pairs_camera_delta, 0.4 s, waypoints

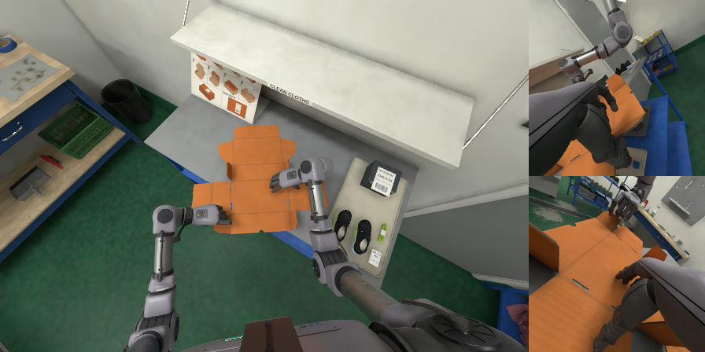R 97 57 808, -3 35 93, -100 5 -5, 96, tips 16 -13 123, 26 106 124, 5 106 124, -16 106 121, -39 99 105. L -170 191 737, 41 31 86, -91 20 36, 28, tips 16 -17 108, 24 -75 109, 5 -44 74, -11 -40 66, -27 -38 60. Base. Head -8 69. Camera 788, 0 -36 -93

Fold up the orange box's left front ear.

R: position x=+1 y=+6 z=+12 rotation rx=-0.5 ry=+1.9 rz=+0.0 thumb thumb_x=-3 thumb_y=+3 thumb_z=+1 index index_x=+0 index_y=+0 index_z=+0 middle middle_x=+0 middle_y=+0 middle_z=+3 ring ring_x=+0 ring_y=+0 ring_z=+0 little little_x=-1 little_y=+3 little_z=-1 | L: position x=+37 y=-13 z=-29 rotation rx=+0.0 ry=-1.4 rz=+0.5 grip=-1 thumb thumb_x=+0 thumb_y=+0 thumb_z=+0 index index_x=+0 index_y=+0 index_z=+0 middle middle_x=+0 middle_y=+0 middle_z=-1 ring ring_x=+0 ring_y=+0 ring_z=+0 little little_x=+0 little_y=+0 little_z=+0 | base forward=+0 left=+0 turn_left=+0.0
